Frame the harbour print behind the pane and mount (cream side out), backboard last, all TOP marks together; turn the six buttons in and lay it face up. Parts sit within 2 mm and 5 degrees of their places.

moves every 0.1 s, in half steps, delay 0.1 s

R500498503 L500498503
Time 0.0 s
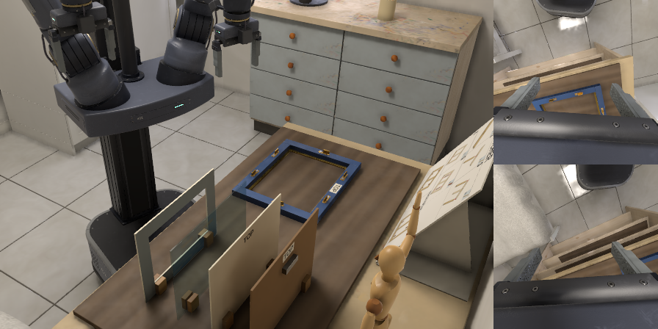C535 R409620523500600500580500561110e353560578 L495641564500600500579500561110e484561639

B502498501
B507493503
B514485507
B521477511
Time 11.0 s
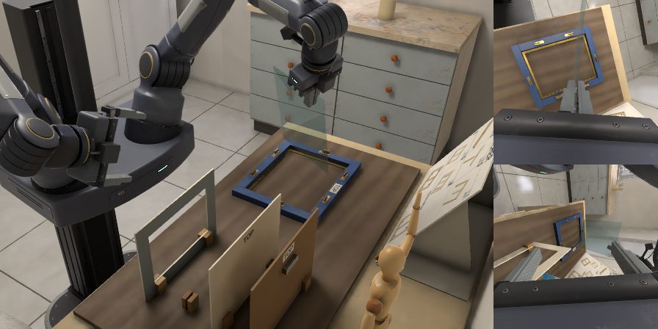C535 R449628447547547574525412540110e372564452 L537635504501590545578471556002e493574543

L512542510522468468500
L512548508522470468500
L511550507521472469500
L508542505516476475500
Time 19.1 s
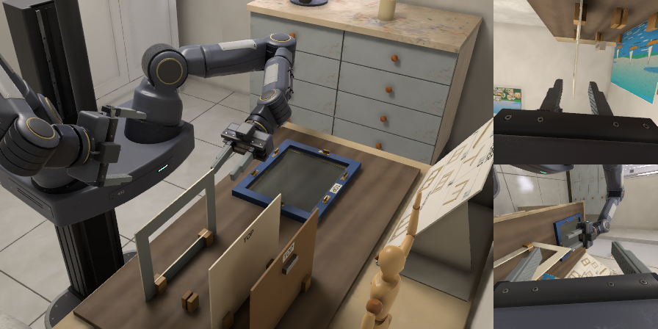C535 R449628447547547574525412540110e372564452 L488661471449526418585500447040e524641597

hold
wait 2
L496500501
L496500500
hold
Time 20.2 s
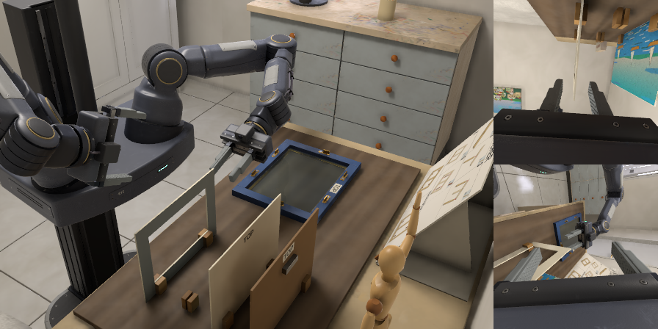C535 R449628447547547574525412540110e372564452 L487661469449526418585500447040e525641595

L469512452500500500488
L471512457
L474510465500500500460
L484504480
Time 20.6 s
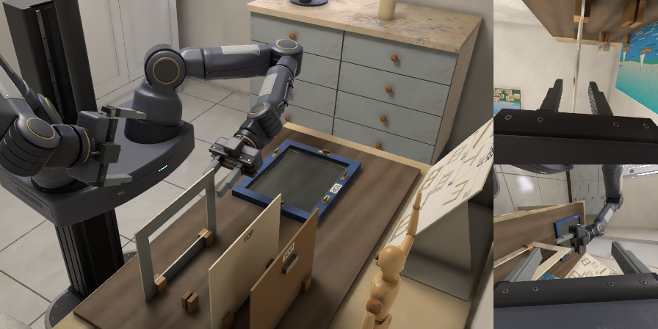C535 R449628447547547574525412540110e372564452 L481664459448526418585500447040e528641583

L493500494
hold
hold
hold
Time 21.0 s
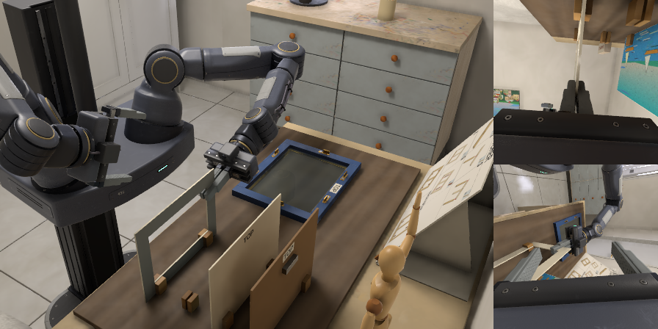C535 R449628447547547574525412540110e372564452 L479665456448526418585500447002e529641579

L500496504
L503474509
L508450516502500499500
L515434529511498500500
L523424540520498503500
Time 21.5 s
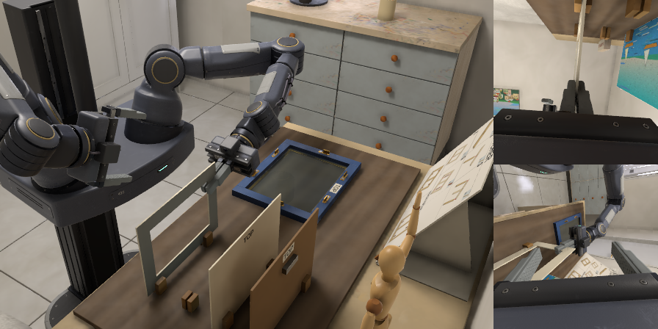C535 R449628447547547574525412540110e372564452 L480660458449527418585500447003e528636581

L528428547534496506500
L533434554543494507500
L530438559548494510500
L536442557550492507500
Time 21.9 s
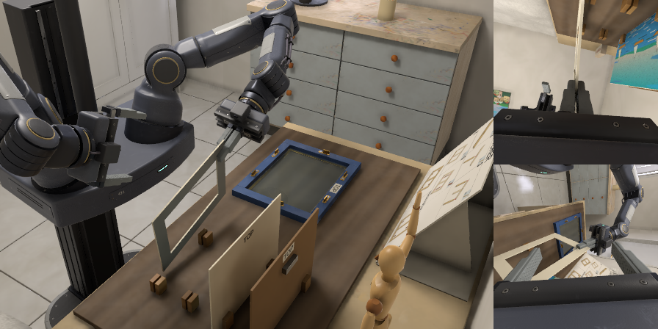C535 R449628447547547574525412540110e372564452 L486645467450543425586515451002e522611589

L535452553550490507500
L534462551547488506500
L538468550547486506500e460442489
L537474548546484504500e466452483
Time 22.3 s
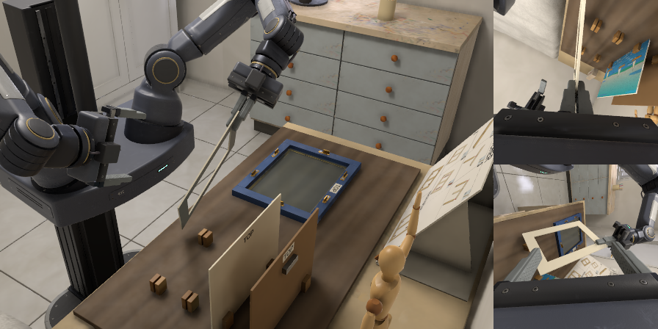C535 R449628447547547574525412540110e372564452 L494635479452565441588534467002e510591591

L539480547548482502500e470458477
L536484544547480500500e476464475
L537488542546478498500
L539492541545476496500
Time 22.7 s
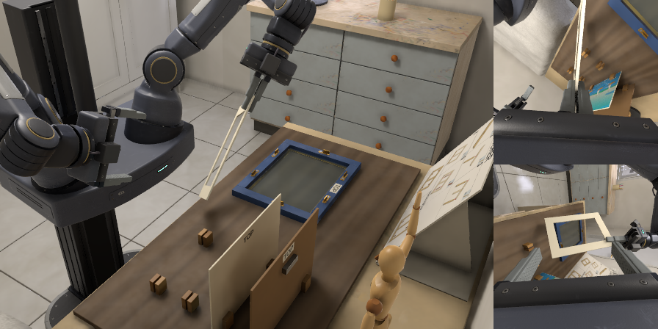C535 R449628447547547574525412540110e372564452 L501630489457581460590543492002e503581587

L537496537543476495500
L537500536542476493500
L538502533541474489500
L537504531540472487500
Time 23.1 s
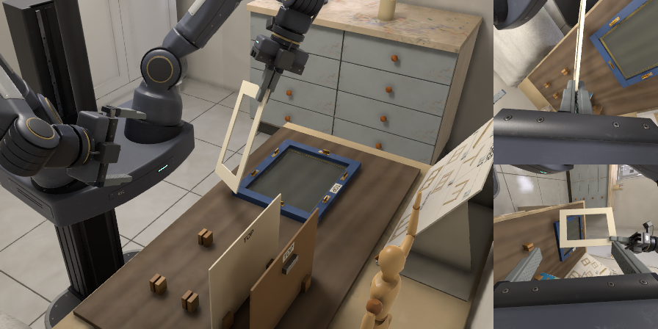C535 R449628447547547574525412540110e372564452 L510629497466592482590538522002e501577580

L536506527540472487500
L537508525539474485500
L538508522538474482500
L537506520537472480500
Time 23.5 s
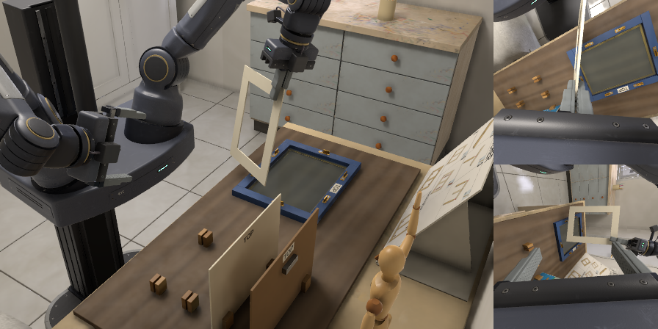C535 R449628447547547574525412540110e372564452 L518631503476597504585519548002e502577572

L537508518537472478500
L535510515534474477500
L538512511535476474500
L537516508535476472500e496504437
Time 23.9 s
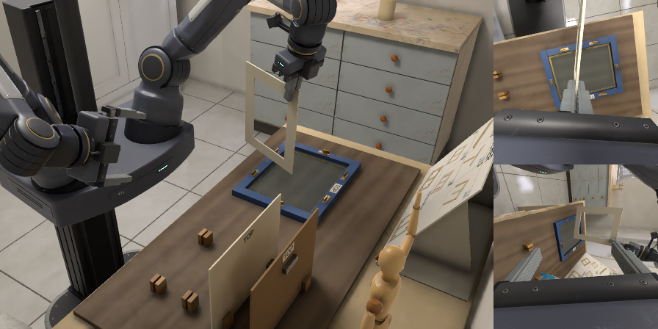C535 R449628447547547574525412540110e372564452 L526633506488596527574490566002e503578563

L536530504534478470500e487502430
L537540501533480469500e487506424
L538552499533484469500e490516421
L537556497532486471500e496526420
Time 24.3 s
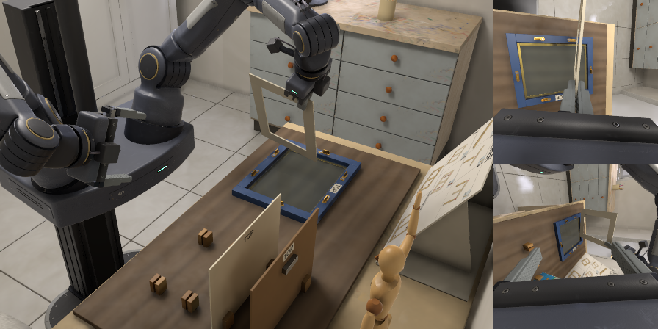C535 R449628447547547574525412540110e372564452 L534639507502587550557458571002e501579549

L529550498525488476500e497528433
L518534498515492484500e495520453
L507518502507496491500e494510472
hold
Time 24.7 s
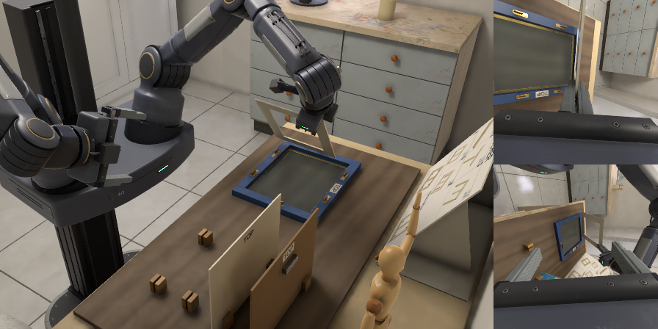C535 R449628447547547574525412540110e372564452 L541649506511575566542437565002e500584535

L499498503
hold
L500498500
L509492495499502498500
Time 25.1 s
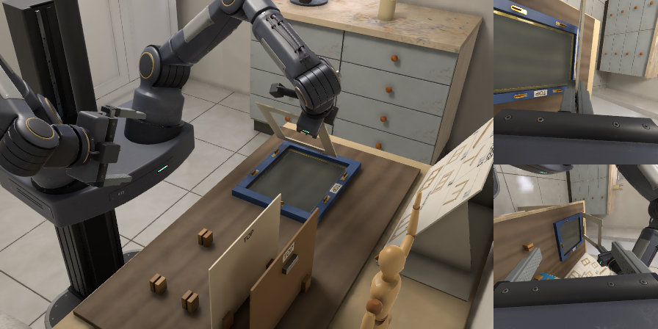C535 R449628447547547574525412540110e372564453 L541650506511574566541436565002e500584534

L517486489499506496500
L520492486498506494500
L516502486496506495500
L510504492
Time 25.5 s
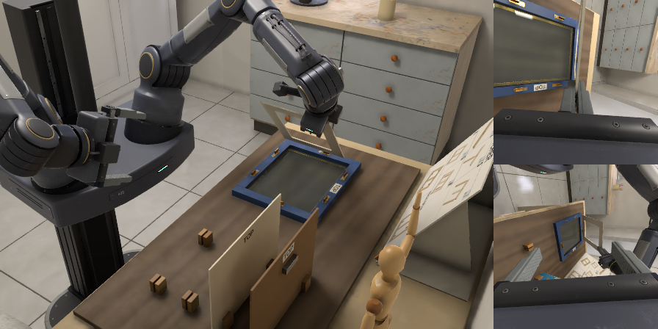C535 R449628447547547574525412540110e372564452 L544648503515575565541436565002e499585532

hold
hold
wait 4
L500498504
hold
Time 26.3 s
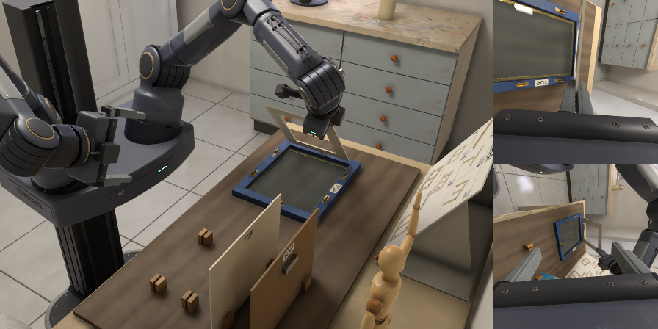C535 R449628447547547574525412540110e372564452 L546649502517575564541436565002e500585532

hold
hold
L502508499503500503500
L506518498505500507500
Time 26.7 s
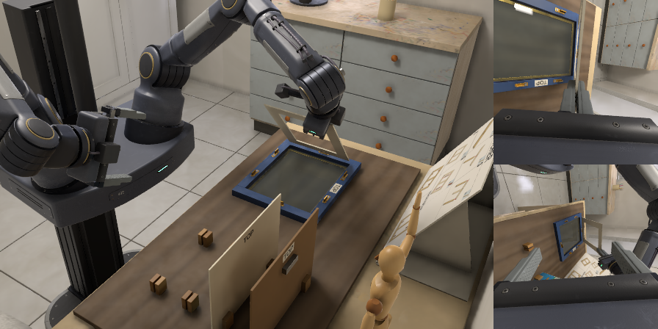C535 R449628447547547574525412540110e372564452 L546649502517575564541436565002e500585532

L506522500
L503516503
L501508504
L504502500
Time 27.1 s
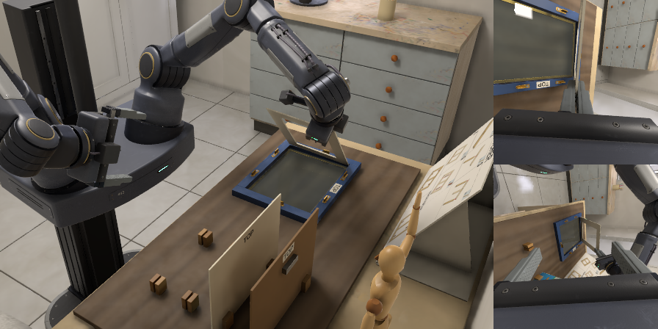C535 R449628447547547574525412540110e372564452 L547653502514574565543436563002e501588530

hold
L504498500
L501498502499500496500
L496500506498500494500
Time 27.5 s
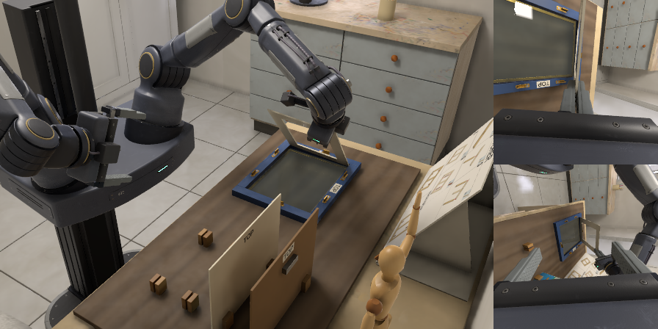C535 R449628447547547574525412540110e372564452 L548653502514574566544436563002e502589529

L494502507497502492500
L494506507498502494500
L496506506
L498506505497500499540
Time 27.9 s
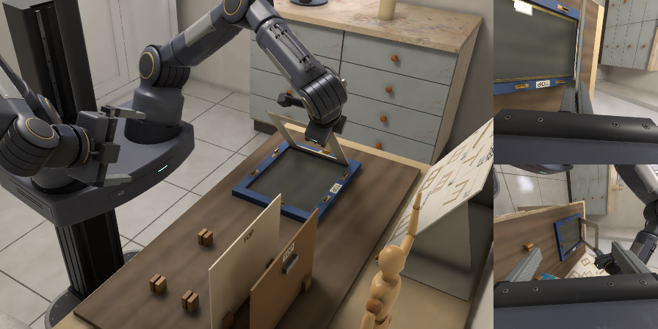C535 R449628447547547574525412540110e372564452 L547654503516575565541435564002e501587530

L497504503497500499540
L499500503500500500540
L499498503500500500540
L499498503500500500527
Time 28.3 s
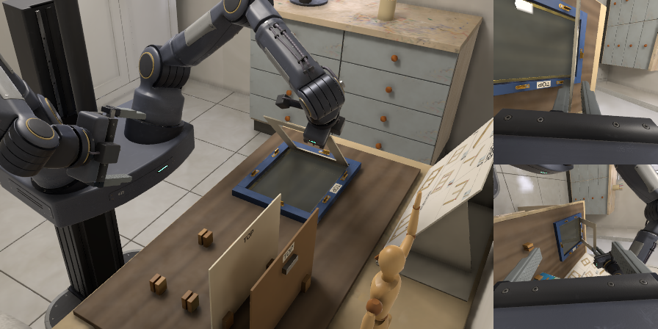C535 R449628447547547574525412540110e372564452 L547655503517575564541436565023e501587531

hold
hold
hold
L497502499
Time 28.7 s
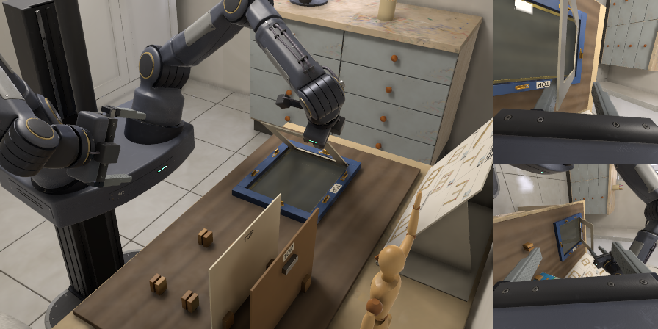C535 R449628447547547574525412540110e372564452 L547655503517575564541436565050e501587531

L488510485
L478520470
L472534459
L471546455
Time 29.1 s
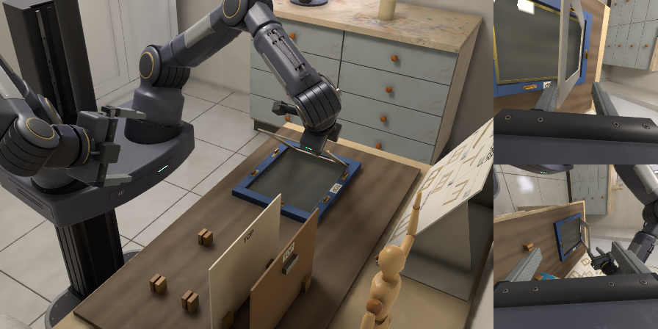C535 R449628447547547574525412540110e372564452 L544658498517575564541435565050e501588528

L471554457
L474556465
L480556475e507536474
L488552485
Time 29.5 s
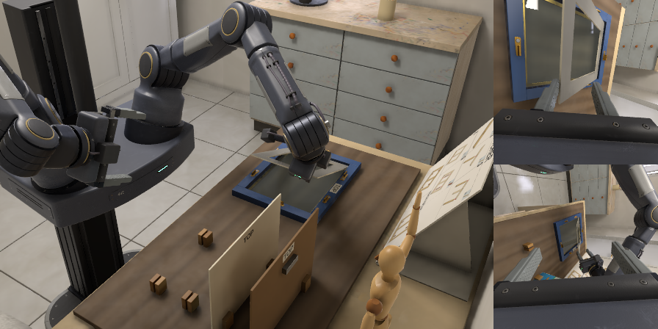C535 R449628447547547574525412540110e372564452 L538670490517575564541435564050e500595520

L493544494
L495540498
L496534500
L497534499
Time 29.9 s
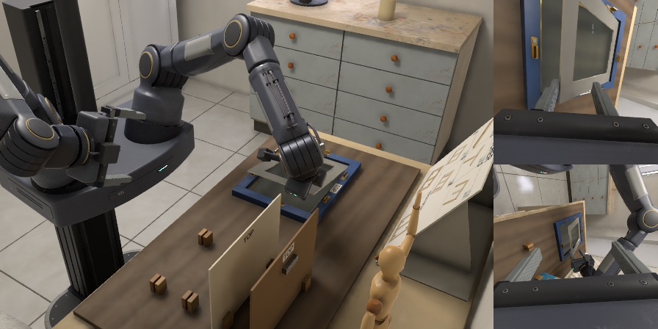C535 R449628447547547574525412540110e372564452 L537679487517575564541436565051e501601516

L497530497
L494524496
L490514491
L488500485
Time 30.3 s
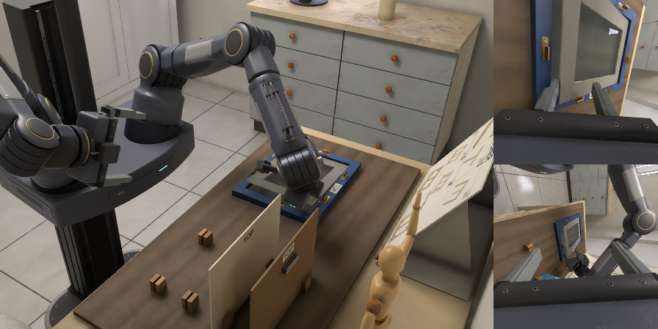C535 R449628447547547574525412540110e372564452 L536686486517575564541435565050e502605514

L487486483
L490472485498502501490
L492450484492506501500
L494436483485514501500
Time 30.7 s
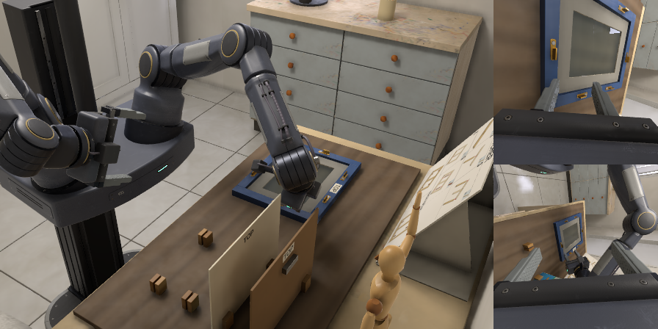C535 R449628447547547574525412540110e372564452 L534682482517576563542436565050e500605512

L500446487474526503500
L505462492462536506500
L509472490456540508500e516434594
L508474486453544507500
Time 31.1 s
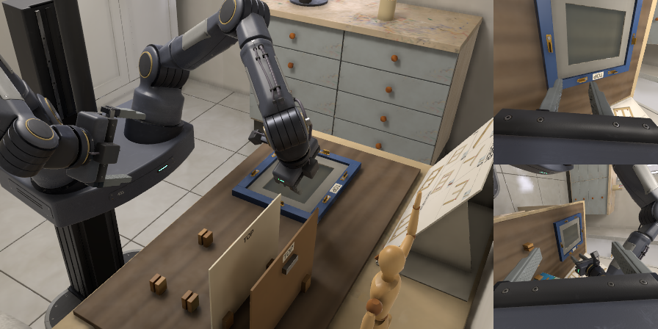C535 R449628447547547574525412540110e372564452 L534672479526588541557452567040e499591523

L505476483453544507500
L499476481453544507500
L498478477453544507500
L495480474452544509500
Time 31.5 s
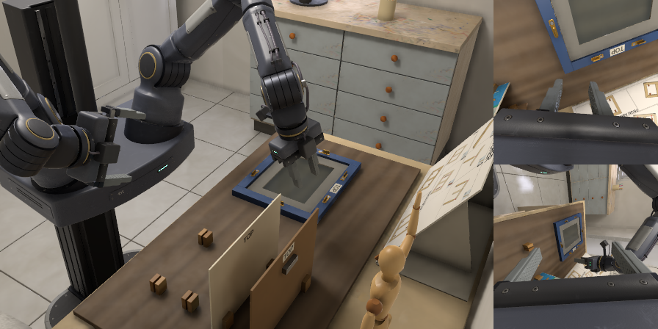C535 R449628447547547574525412540110e372564452 L535667475528596500579477556040e501580543

L494482472452544509500
L491484471452544507500
L486486469452544507500
L484486468453544507500
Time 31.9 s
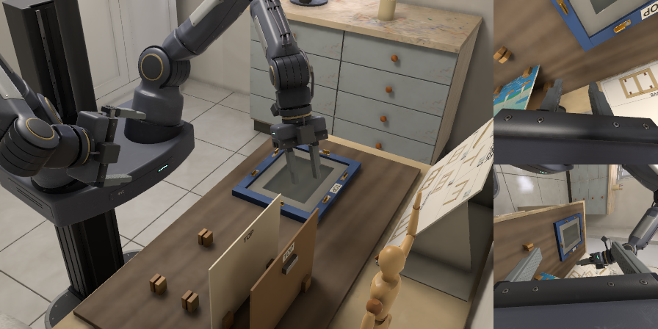C535 R449628447547547574525412540110e372564452 L533663469516590459595498531040e504579561

L484488468453544507500e563580566
L481490466453544507500
L481492466452546507500
L478492463452546507500
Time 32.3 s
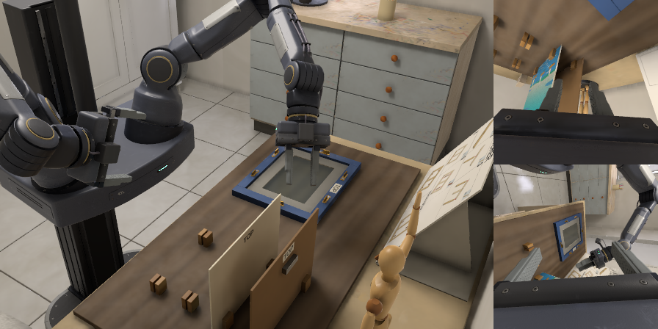C535 R449628447547547574525412540110e372564452 L530661461494571430600507498040e516594575

L476494464452546507500
L473496463452544507500
L473500467455540506500
L474500471463536505500
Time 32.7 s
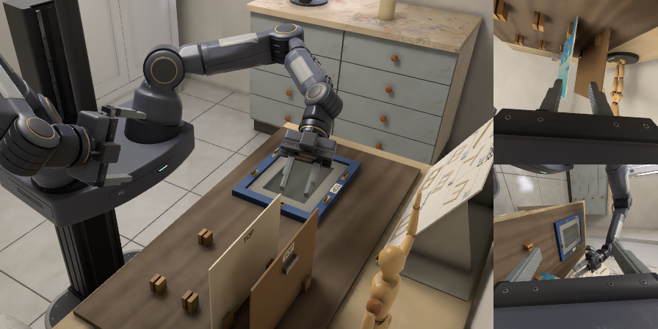C535 R449628447547547574525412540110e372564452 L525660454465542417593506464040e528628579

L479500478474526503500
L486502486482518502500
L492500495490508502500
hold
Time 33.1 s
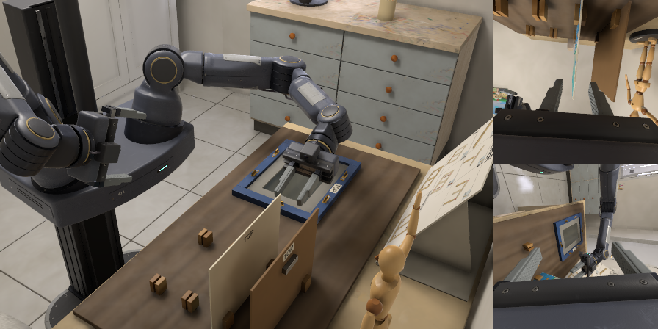C535 R449628447547547574525412540110e372564452 L522661449449526418585500447040e529648573

hold
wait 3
L497498499
hold
hold
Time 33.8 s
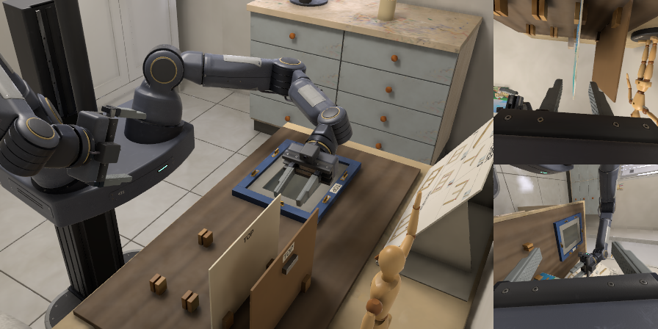C535 R449628447547547574525412540110e372564452 L521661449449526418585500447040e529649572

hold
L488504485
L477510466
L468514454500502500500
